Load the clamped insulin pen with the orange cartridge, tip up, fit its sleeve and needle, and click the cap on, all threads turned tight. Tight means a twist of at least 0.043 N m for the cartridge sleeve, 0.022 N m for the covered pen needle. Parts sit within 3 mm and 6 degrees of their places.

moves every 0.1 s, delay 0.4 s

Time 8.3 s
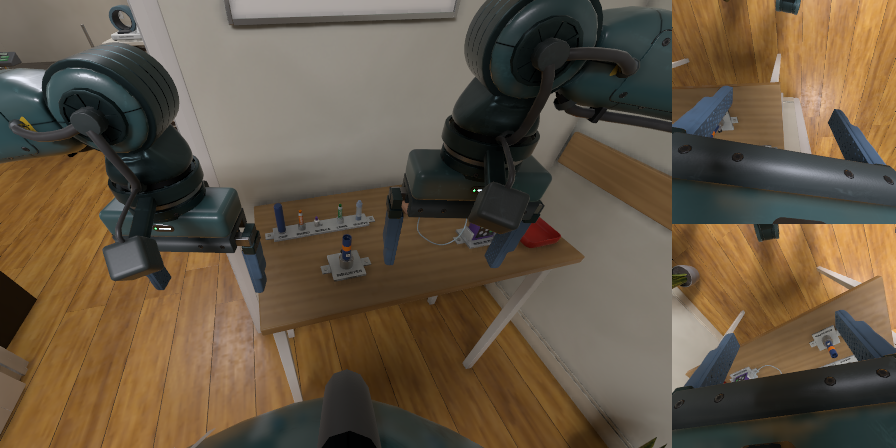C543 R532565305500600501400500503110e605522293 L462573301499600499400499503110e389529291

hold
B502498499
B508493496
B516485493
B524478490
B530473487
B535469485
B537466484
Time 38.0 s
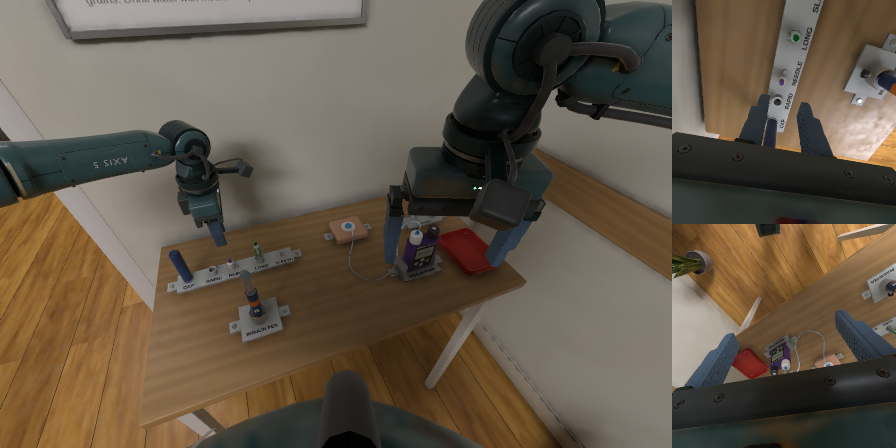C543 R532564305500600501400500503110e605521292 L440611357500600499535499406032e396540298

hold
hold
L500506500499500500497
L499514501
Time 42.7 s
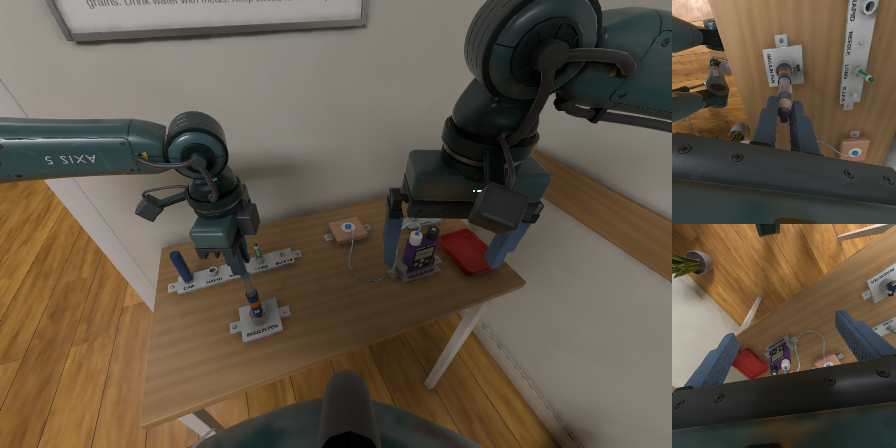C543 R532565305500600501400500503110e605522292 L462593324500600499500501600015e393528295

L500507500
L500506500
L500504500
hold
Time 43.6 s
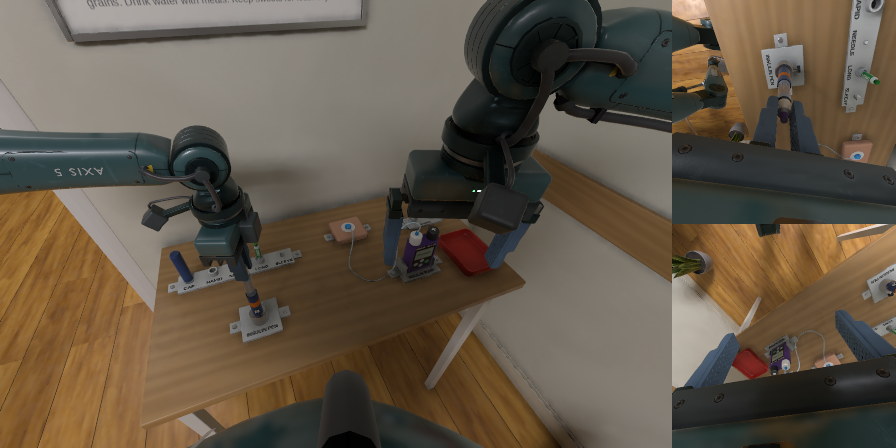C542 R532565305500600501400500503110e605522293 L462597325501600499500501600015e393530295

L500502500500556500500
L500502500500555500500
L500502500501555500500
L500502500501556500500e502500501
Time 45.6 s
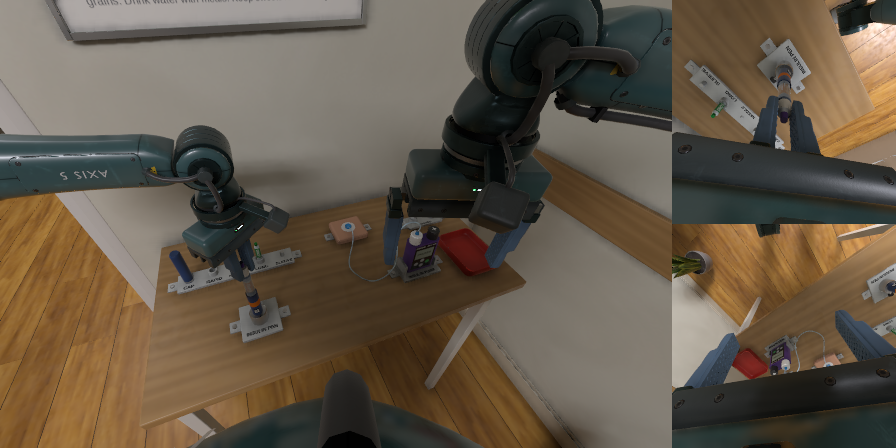C542 R532565305500600501400500503110e605522292 L462597325499600500434500425015e393533296

L500502499499556500500
L500502499500556500500
L500501499500556501500
L500501499500552501510e500499500
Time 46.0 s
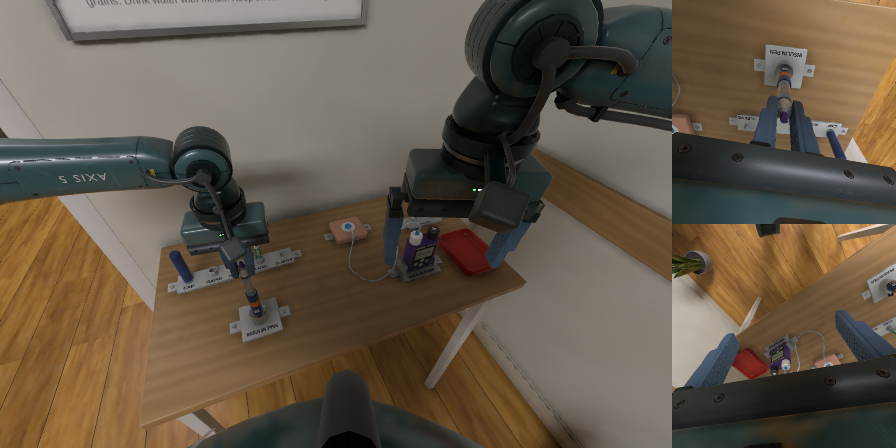C543 R532565305500600501400500503110e605522292 L462597325500600501400500497015e393534295

L500501500500533500508
L500500500500512500500
L500500500
L500500500500496500500
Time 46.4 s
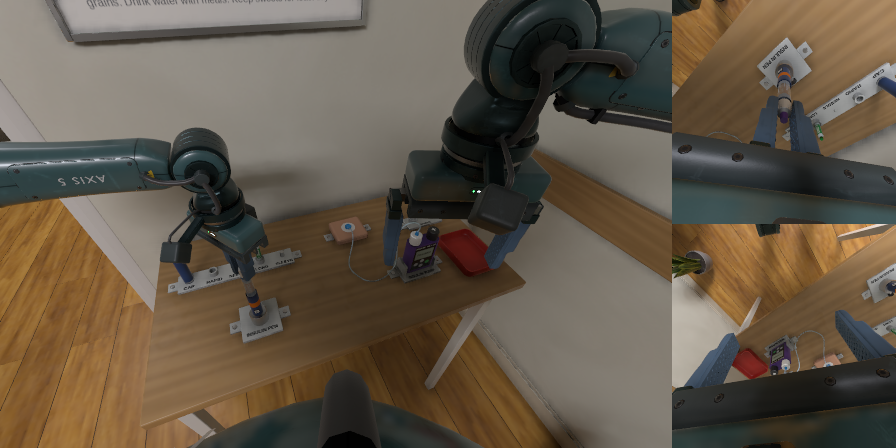C542 R532565305500600501400500503110e605522292 L462598325501600500423500563015e393535295

L500500500500479500500
L500500500500460500500
L500500500500450500500
L500500500500448500500e502496501
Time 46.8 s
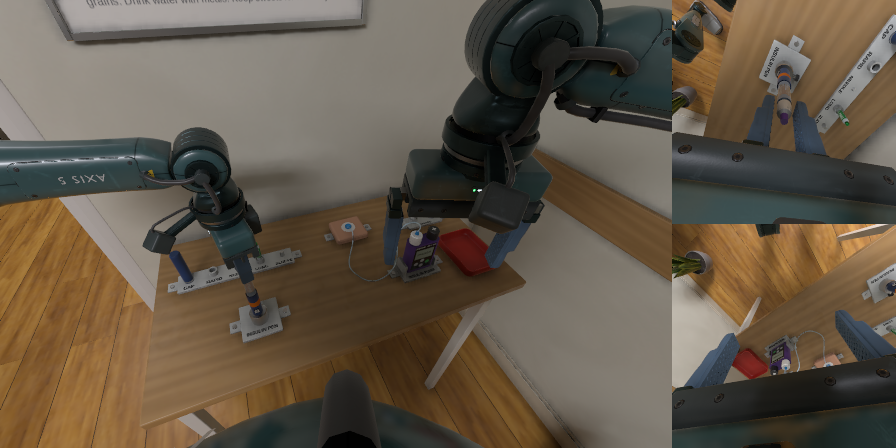C543 R532565305500600501400500503110e605522292 L462598325501600500445500583023e393534295

L500500500500449500500
L500500500500449500500
L500500500500448499500
L500500500500448499500
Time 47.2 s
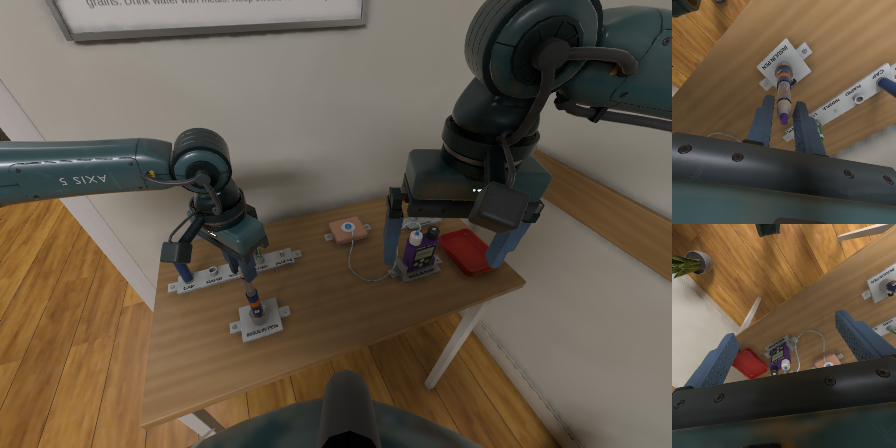C543 R532565305500600501400500503110e605522292 L462598325500600500412500547023e393534295

L499500499500448500500e500498500
L500500500500449500500
L500500500500449500500
L500501500500448500500e500496500
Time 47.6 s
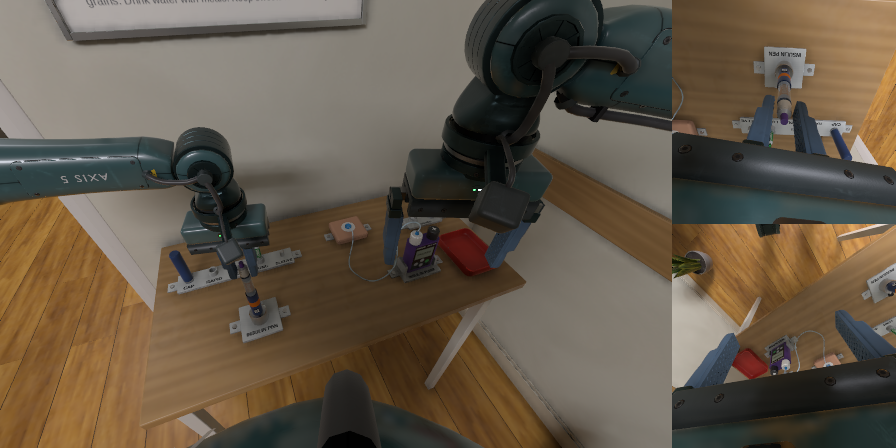C543 R532565305500600501400500503110e605522292 L462598325499600500404500473023e393534296

L500500500500448499500
L500499500501449499500
L500500500500449500500
L500501500500448500500
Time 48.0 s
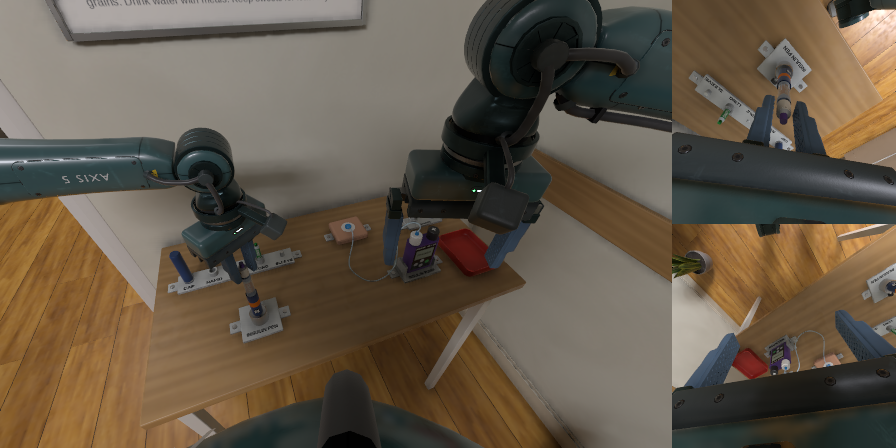C543 R532565305500600501400500503110e605522292 L462598324499600500457499410023e394533296

L501500500500448500500e500497500
L500500500500449499500
L500500501500449499500
L500500500500452500500
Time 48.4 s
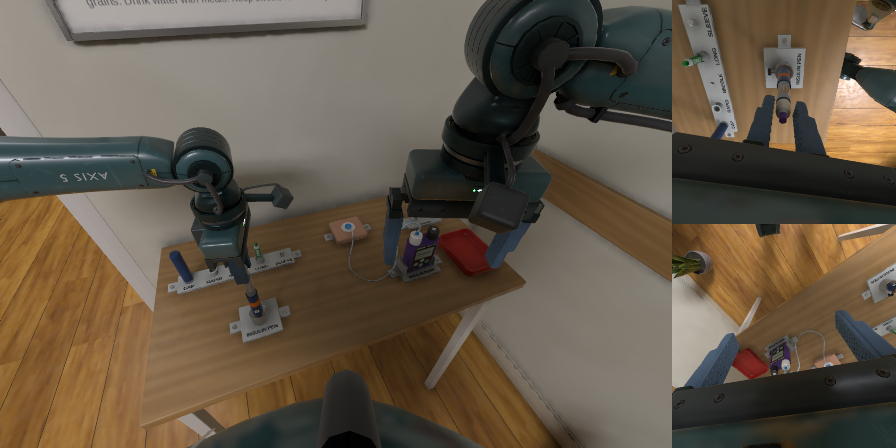C542 R532565305500600501400500503110e605522292 L462598324499600499522499402023e394533296

L500500500500469500500
hold
L500500500
L500500500500500500495
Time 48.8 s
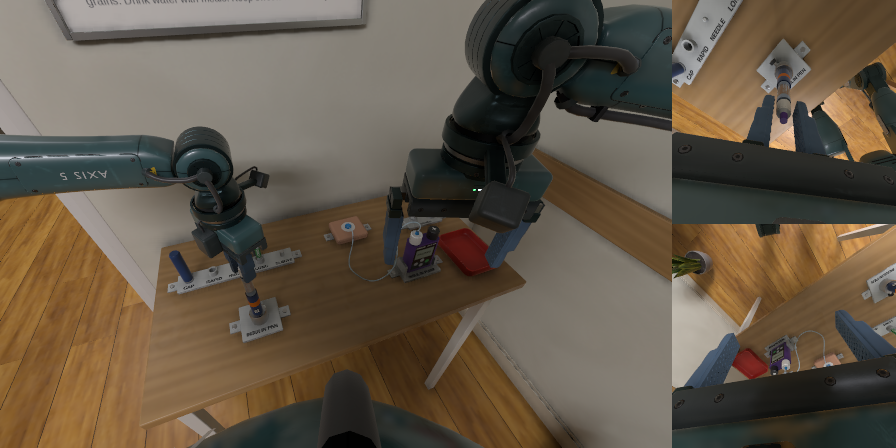C542 R532565305500600501400500503110e605522292 L462598325500600499588499452023e394532296

hold
L500500500500500500495
hold
L500500500500500500495
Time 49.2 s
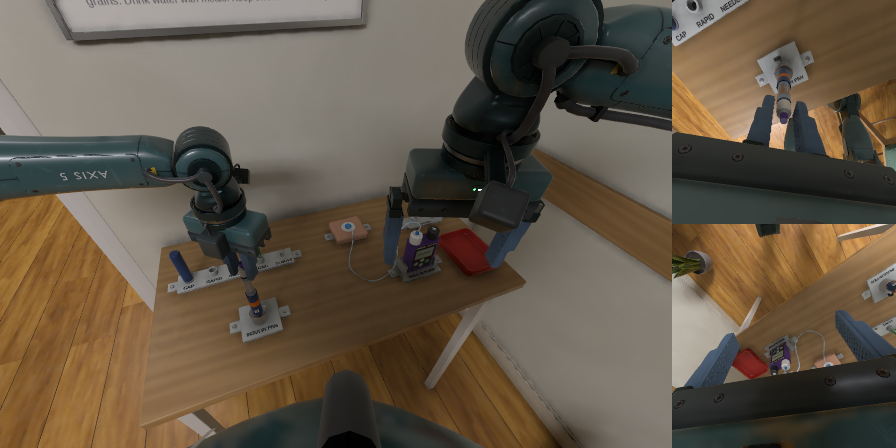C543 R532565305500600501400500503110e605522292 L462598325500600499595500469023e393532296

hold
L500500500500504500500
L500500500500521500500
L500500500500540500500e500499500
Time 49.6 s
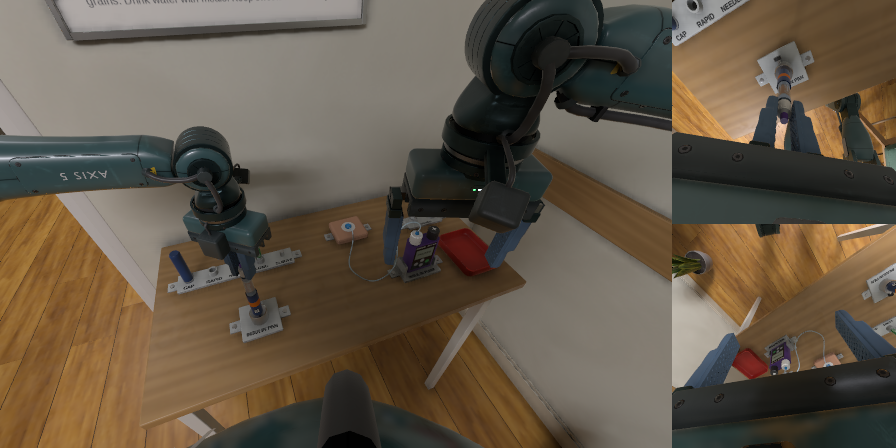C543 R532565305500600501400500503110e605522292 L462598325500600499595500469015e393532296

L501500500500550500500
L501500500500551500500
L501500500500551500500
L501500500500552500500e500499500
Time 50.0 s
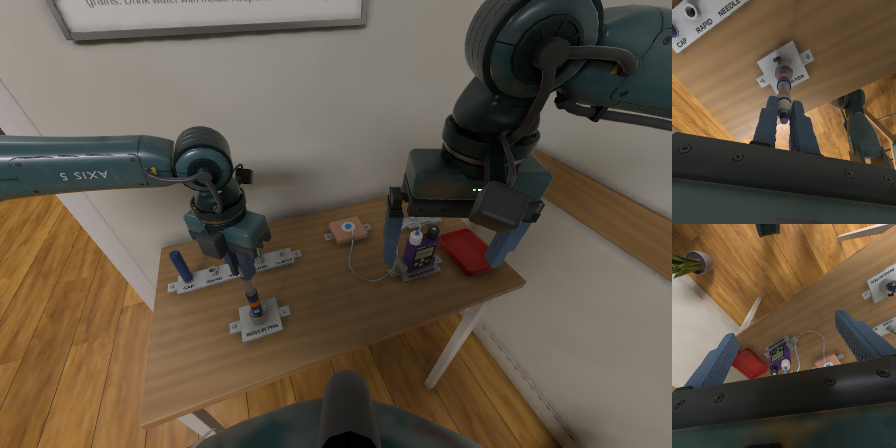C543 R532565305500600501400500503110e605522292 L462598325500600499590500457015e393533296

L501500500500552500500
L501500500500552499500
L501500500500552499500
L501500500500551500500e500499500
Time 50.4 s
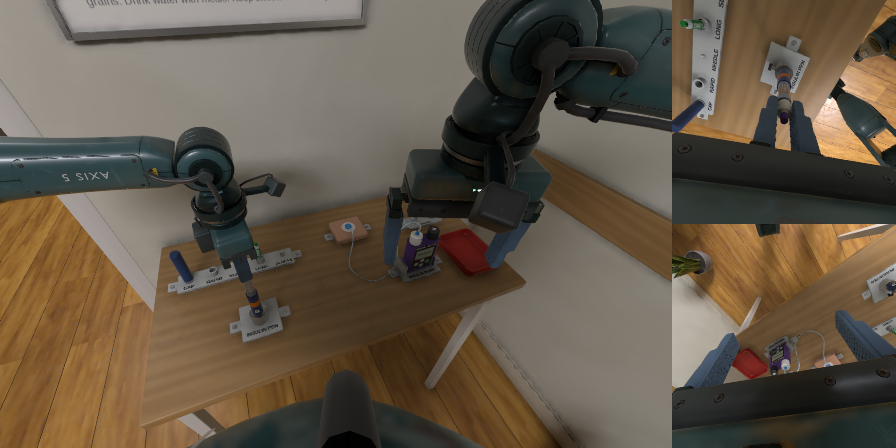C543 R532565305500600501400500503110e605522292 L462598325499600499538499407015e394533296

L501500499500551500500
L501500499500552500500
L501500499500552499500
L501500499500551500500
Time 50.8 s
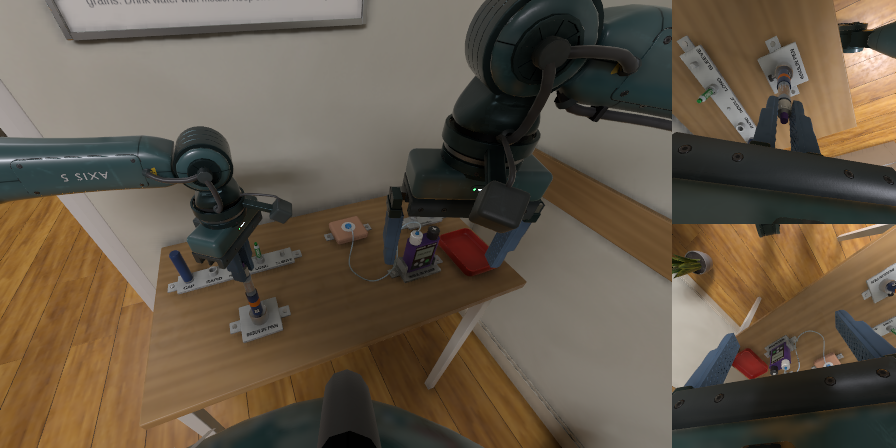C543 R532565305500600501400500503110e605522292 L462598325500600499463499407015e393533296

L501500499500551500500e500498500
L501500499500552500500
L501500499500552500500
L500500499499552500500
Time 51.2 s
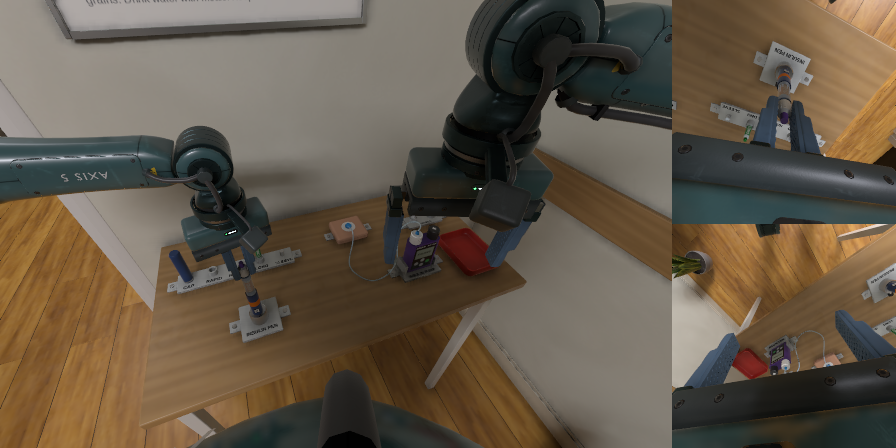C543 R532564305500600501400500503110e605521292 L462597325500600499409500458015e393534295

L500500499499551500500
L500500499500548500500
L500500499500531500500e500499500
hold
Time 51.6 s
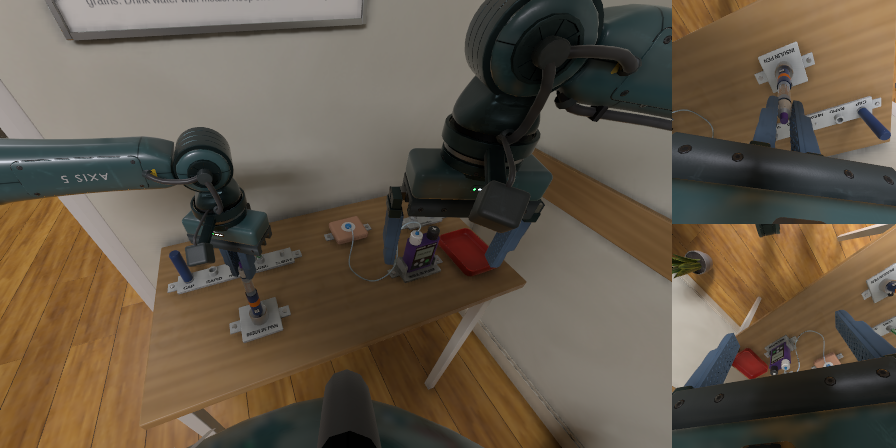C543 R532565305500600501400500503110e605522292 L462598325500600500405500532015e393534296

hold
hold
L500500499500500500510
L500500499500500500508
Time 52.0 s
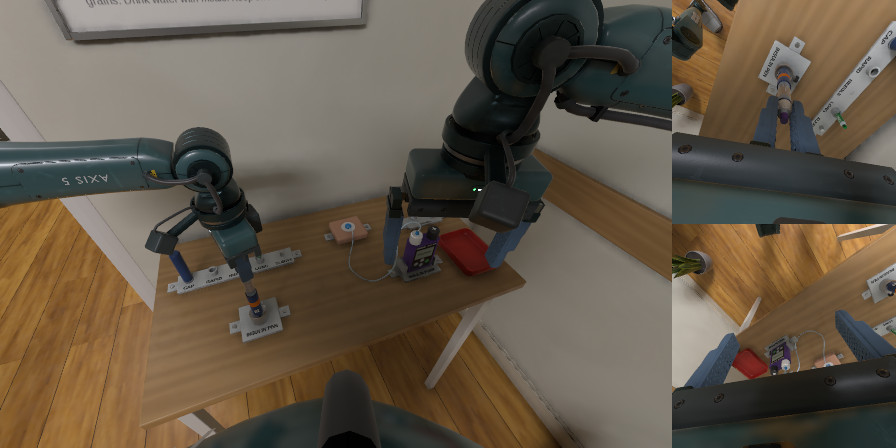C543 R532565305500600501400500503110e605522292 L462598325500600499443501582015e393535295

L500500500
hold
L500500501500496500500
L500500500500478500500
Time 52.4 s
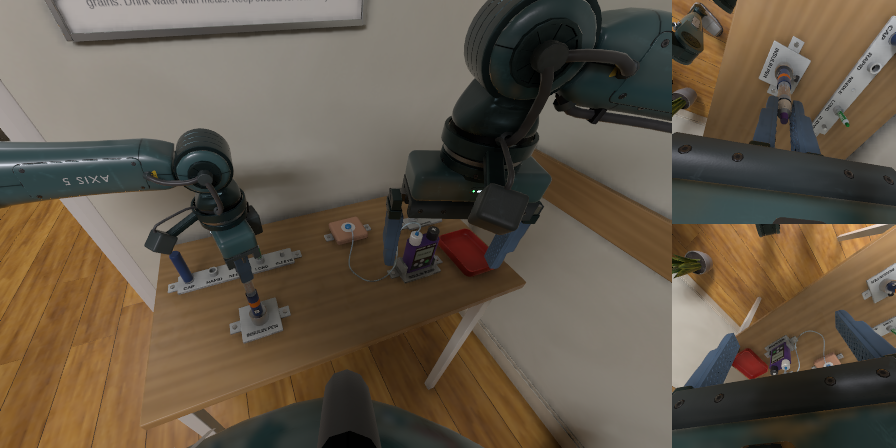C543 R532565305500600501400500503110e605522292 L462598324500600499445501583019e393535296

L500500500500460500500
L500500500500451500500e500499500
L500500500500449500500
L500500500500448499500e501498500
